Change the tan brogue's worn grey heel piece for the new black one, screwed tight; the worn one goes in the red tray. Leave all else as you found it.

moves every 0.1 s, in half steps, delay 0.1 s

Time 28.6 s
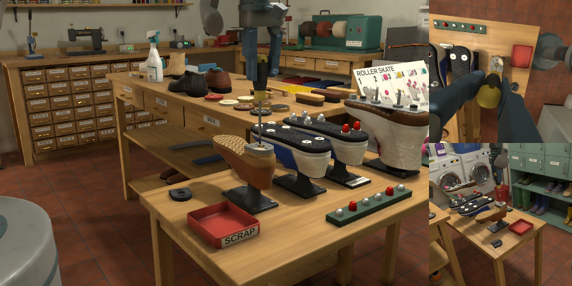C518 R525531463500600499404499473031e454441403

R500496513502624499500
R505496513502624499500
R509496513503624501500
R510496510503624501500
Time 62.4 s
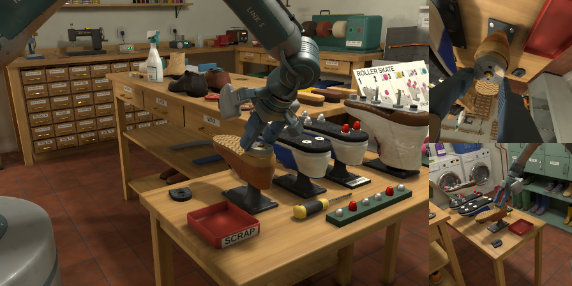C518 R520569465465579551415495448050e477457398

R532466458511534494500
R554488432514552492500
R570512416515564494500
R570552419510570497500
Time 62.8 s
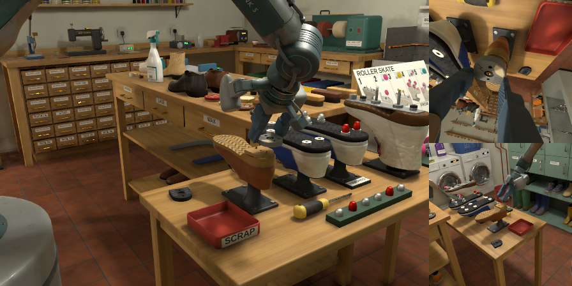C518 R526563457480576562405501468050e473450390

R558586432505568502500
R546610447498562505500
R538616457495556507500
R529610466491550509500
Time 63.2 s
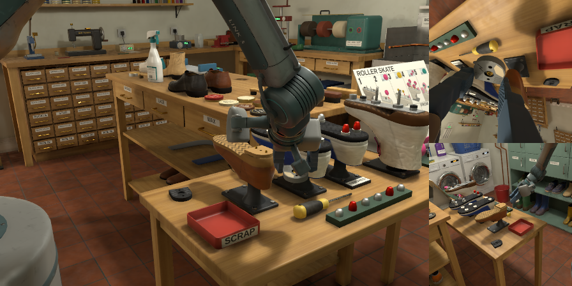C518 R539578443510573568401501514050e479453383

R523598471491544509500
R516576480493534508500
R510556485496526505500
R505528493496514502500
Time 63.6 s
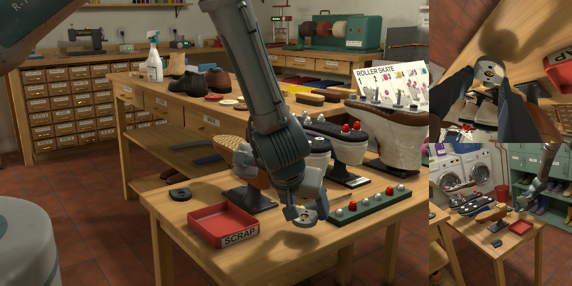C518 R544599437524578558410496543050e487463386

R499510498
hold
hold
hold
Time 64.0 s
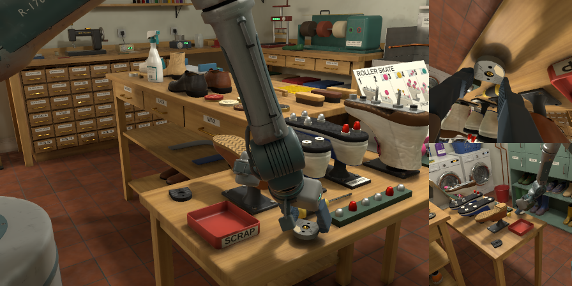C518 R545603436527579555413496549050e488466387

hold
hold
R498496501
R499496503
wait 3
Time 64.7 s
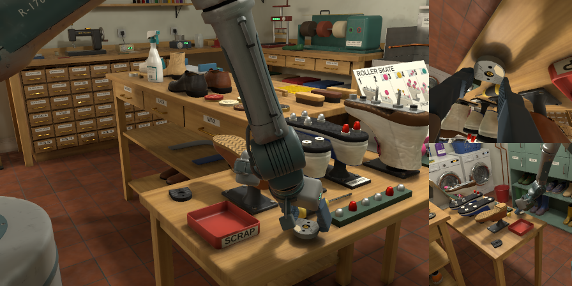C518 R545603436527579555413495549050e488466387

R499502498
R499506498
R499510498
R497510499
R496512497
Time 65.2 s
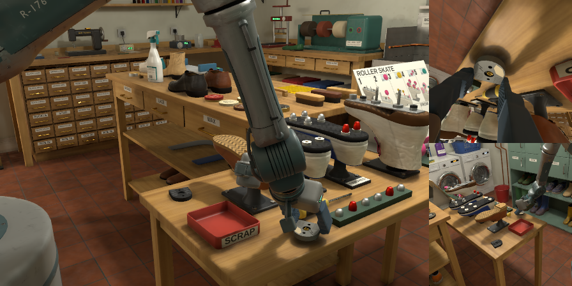C518 R546604436527579555413495549050e489467388

R497510499
hold
hold
hold
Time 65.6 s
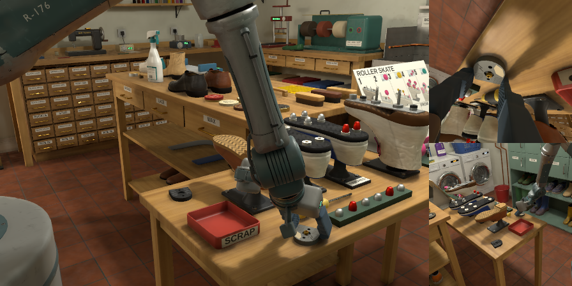C518 R546607436527579555413495549050e490469388

R497498499
hold
R496500497
R496498497
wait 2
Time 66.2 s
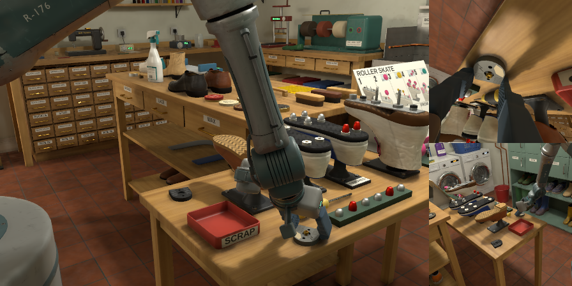C518 R546607436527579555413496549050e490469388

R497500499
hold
hold
R497500499500502500512
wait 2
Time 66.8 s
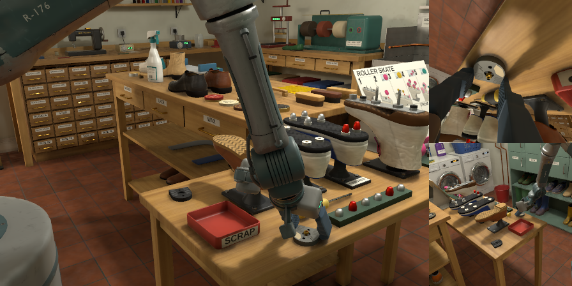C518 R546607436527579555413496549051e490469388

hold
hold
hold
R492476502500498500506
R479452507
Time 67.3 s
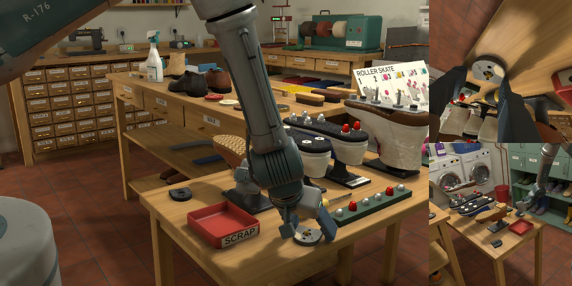C518 R546607436527579555413496549062e490469388

R445436516501496502500
R409444525498492505500
R388454532497490506500
R379464537495488507500
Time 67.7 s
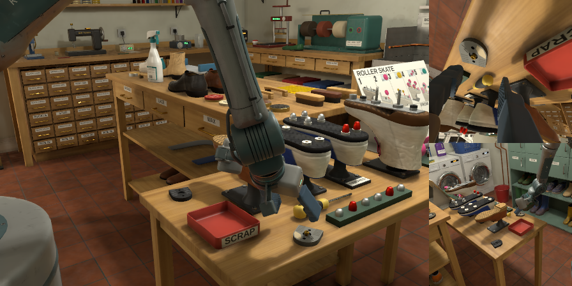C518 R533596439524580556411494546068e482459389

R372476541496484509500
R372484545495480507500
R374494553496474505500
R377500563496466502500
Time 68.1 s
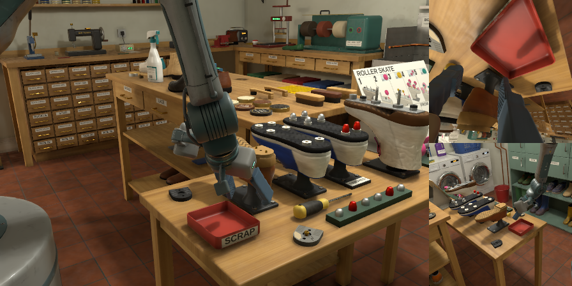C518 R508591448514583554407492536068e471449395

R385506572498460501500
R393510584502454499500
R403518594505448497500
R413526600508446498500
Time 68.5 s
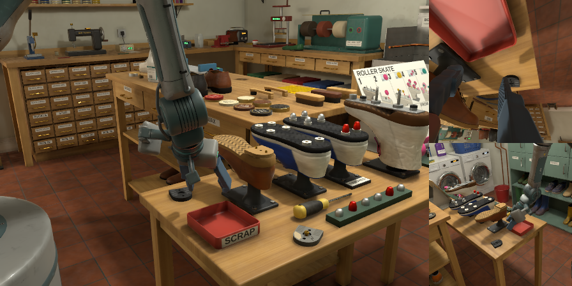C518 R486593463499583556401493509068e463448405

R426532593510448497500
R439534581511454499500
R454530562509462500500
R469524544507472501500
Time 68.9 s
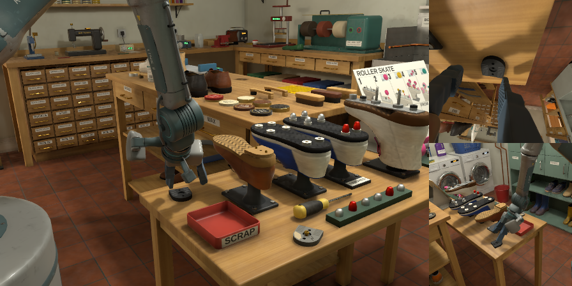C518 R472600481481580557403495475068e462457418

R483514523504484500500
hold
hold
hold
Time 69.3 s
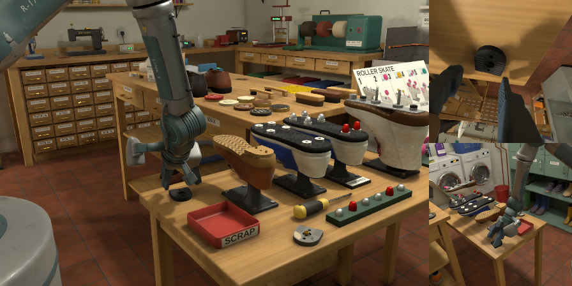C518 R469602485475579556406495465068e463462423

hold
hold
R500498500
hold
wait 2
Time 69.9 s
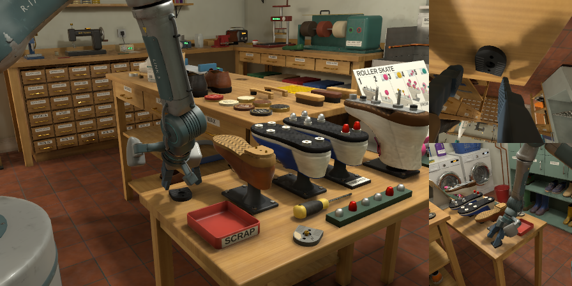C518 R469603485475579557406495465068e463462423

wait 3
R500508496
R501518493500502500500
R503522494
R504516498
hold
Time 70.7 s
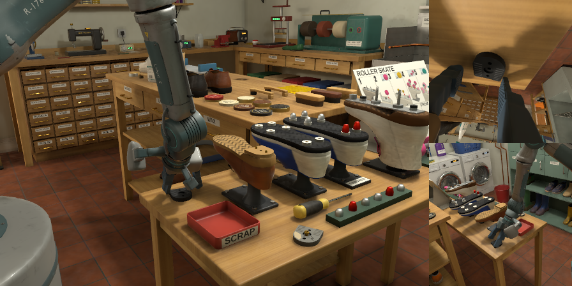C518 R470606484476579557406495466068e464464424

hold
hold
R500498500501500497479
hold
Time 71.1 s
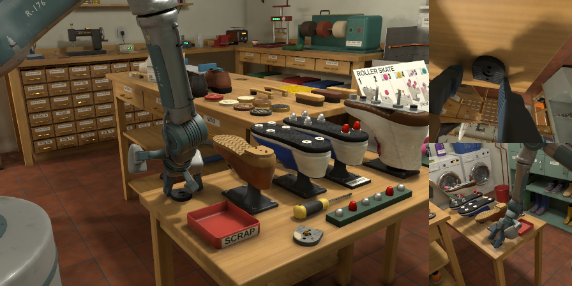C518 R470607484476579557406495466068e465465424

R499498498
R499498498500500500500
hold
hold
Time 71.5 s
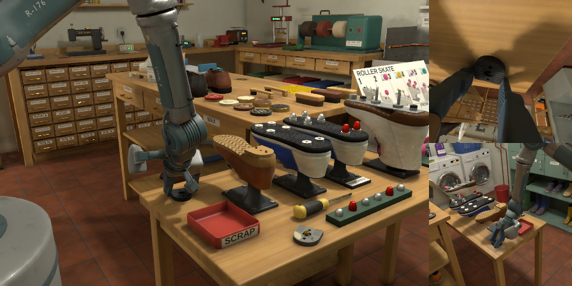C518 R470607484476579557406496466051e465465424

R497498499500500500496
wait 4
R496498497
hold
hold
hold
R501474497
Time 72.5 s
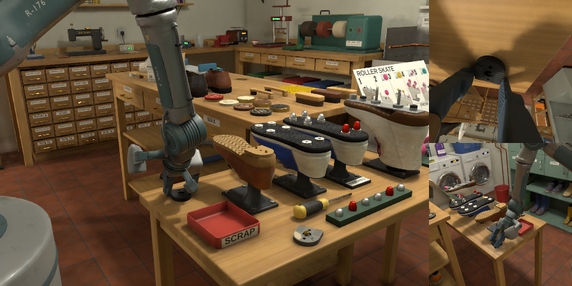C518 R470607484476579557406496466051e465465424

R503450494
R513424482503496496500
R523414467503492494500
R538402457505490493500
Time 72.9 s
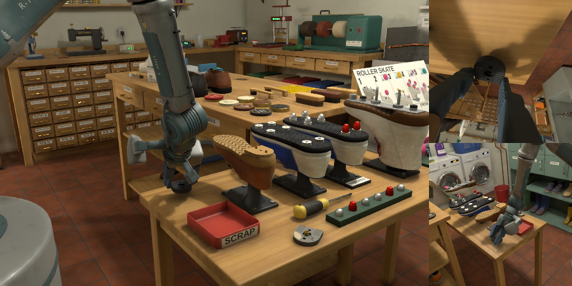C518 R471599483477579557406497466051e462459420

R544398451505490493500
R552400449505490493500
R559404450503490494500
R575414457502490495500
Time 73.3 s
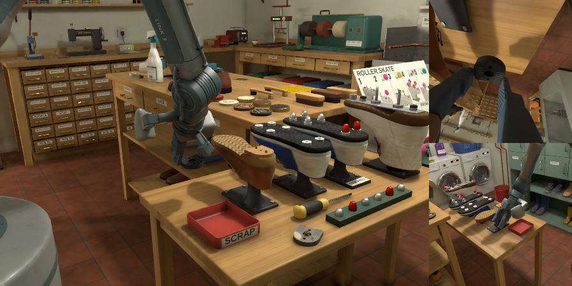C518 R480579474477578559409504459051e459445405

R586424466501490497500
R599440478498490501500
R605454484496492505500
R600472491495492507500
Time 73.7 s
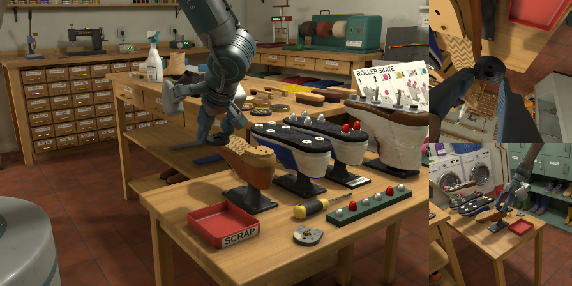C518 R498563467474578557412505453051e460442395

R588486495493494508500
R569496497492494507500
R549498498494496506500
R524498498
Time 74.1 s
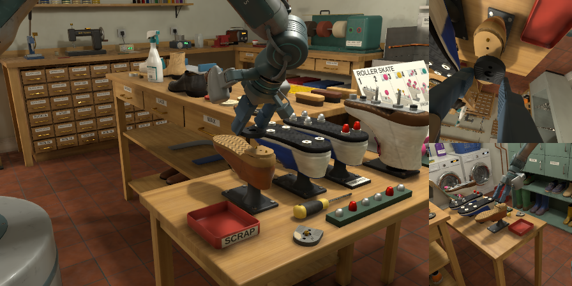C518 R516560465466579552414497448051e471450396

hold
hold
hold
hold
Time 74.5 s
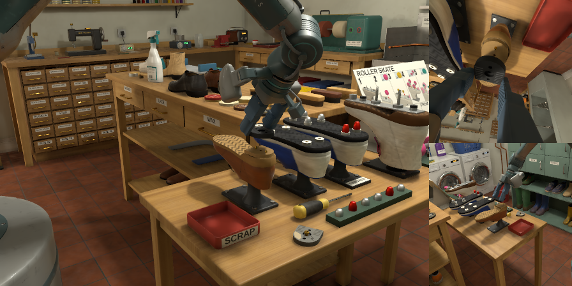C518 R520560465465579551415496448051e474453396

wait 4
R497516499500498500500
R496534502
R496540502
R498528501
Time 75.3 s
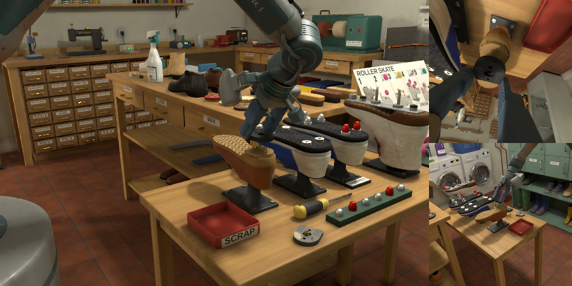C518 R520564465464579550415496447051e475455397

R497516499
R496512497
R497512499
R497512499
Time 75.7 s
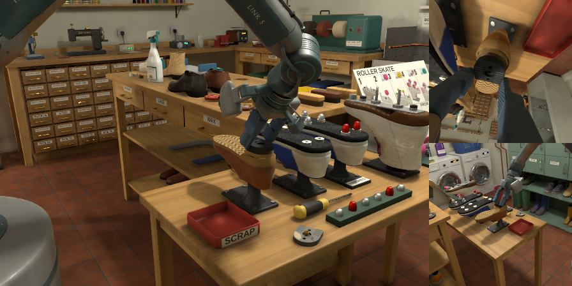C518 R520569465464579550415496447051e477457398

hold
hold
R497498499
hold
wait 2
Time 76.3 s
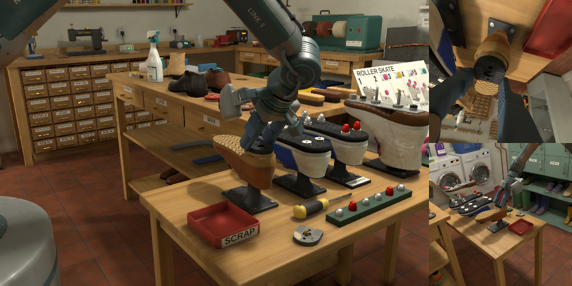C518 R520570465464579550415496447050e477458398

R497496499
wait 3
R497496499500500500511
hold
R497498499
hold
hold
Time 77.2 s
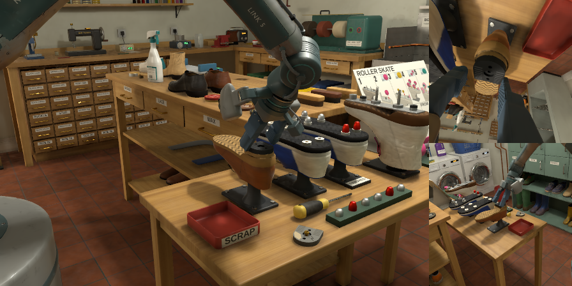C518 R520570465464579550415495447062e477458398

hold
R496476497500502500500
R501458493498510505500
R521452480489536522500
R544468467478562544500
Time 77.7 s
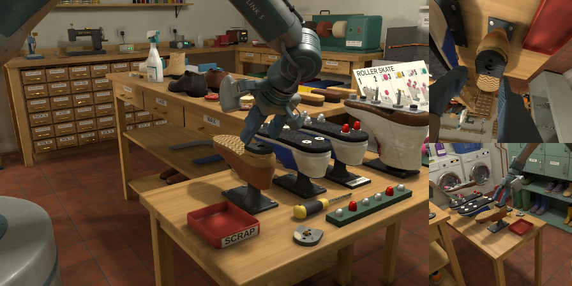C518 R520565464465578551413492451062e476455397

R556486460475574562500
R549506457473574572500
R540520456474568578500
R531528456475564580500
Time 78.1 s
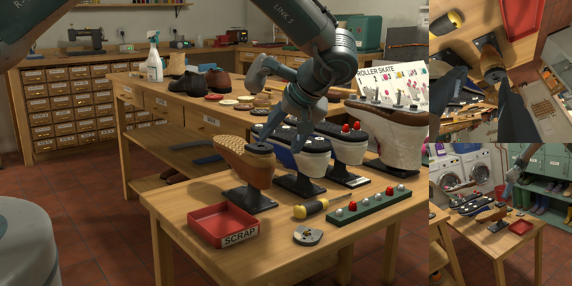C518 R531564456459572556414449503062e483461392

R524536457474558582500
R520542462475556584500
R518546463476552586500
R517548464476552586500
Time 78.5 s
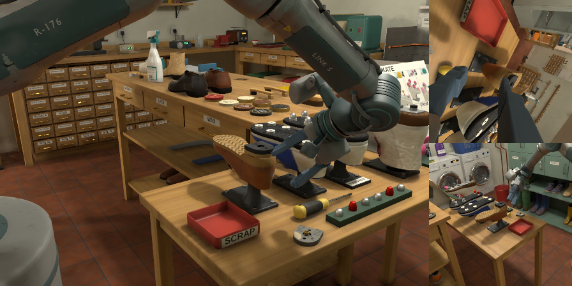C518 R536571448446554564465416542062e495477387

R518550465476548586500
R518550467477546588500
R521554468476546590500
R523554467476544590500
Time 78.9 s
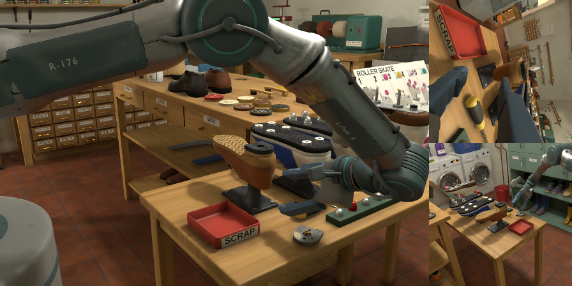C518 R541582441443531576534425557062e504498380

R524554469476542590500
R525554470478540589500
R522550474481536581500
R518542479484530570500
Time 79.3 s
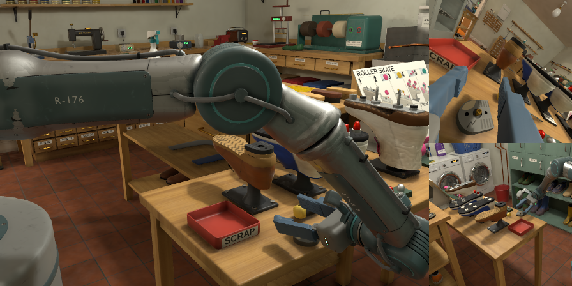C518 R546594435453511588584473548062e508517372

R513532486488524557500
R508524489491518542500
R503512494495510523500
hold
